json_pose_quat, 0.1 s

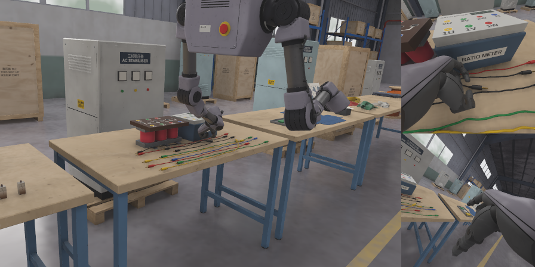R 511 -172 283, 43 43 -80, 61 51 60, 72, tips 15 -12 123, 26 105 125, 5 44 74, -11 40 66, -27 38 60. L 465 410 35, 49 -5 -87, 9 -99 11, 9, tips 16 -29 109, 22 -64 110, 5 -43 74, -11 -40 66, -27 -38 60. Base. Camera -1001 -738 552, 74 62 -26, 65 -75 7
{"right": {"position": [0.511, -0.172, 0.283], "rotation": [0.110, 0.394, 0.862, 0.300], "gripper": 0.072, "thumb": [0.015, -0.012, 0.123], "index": [0.026, 0.105, 0.125], "middle": [0.005, 0.044, 0.074], "ring": [-0.011, 0.040, 0.066], "little": [-0.027, 0.038, 0.060]}, "left": {"position": [0.465, 0.410, 0.035], "rotation": [0.040, 0.965, 0.060, 0.250], "gripper": 0.009, "thumb": [0.016, -0.029, 0.109], "index": [0.022, -0.064, 0.110], "middle": [0.005, -0.043, 0.074], "ring": [-0.011, -0.040, 0.066], "little": [-0.027, -0.038, 0.060]}, "base": [0.000, 0.000, 0.000]}

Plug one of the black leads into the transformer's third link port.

{"right": {"position": [0.510, -0.172, 0.283], "index": [0.026, 0.104, 0.124], "middle": [0.005, 0.043, 0.075], "little": [-0.027, 0.037, 0.061]}, "left": {"position": [0.465, 0.410, 0.025], "rotation": [0.042, 0.965, 0.060, 0.250], "thumb": [0.016, -0.030, 0.109], "ring": [-0.011, -0.040, 0.067]}}
